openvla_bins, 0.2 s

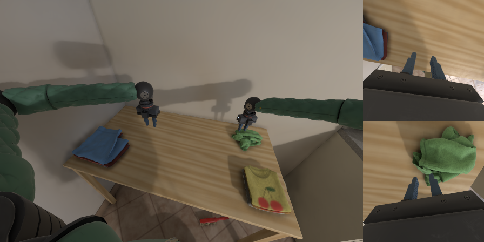R 427 57 894, 0 75 66, 100 -5 5, 28. L -175 17 730, 0 75 66, 96 17 -20, 36. Base. Camera 1556, 0 -75 -66

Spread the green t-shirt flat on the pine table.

130 134 133 129 114 115 65 128 128 128 128 128 128 85 128 128 128
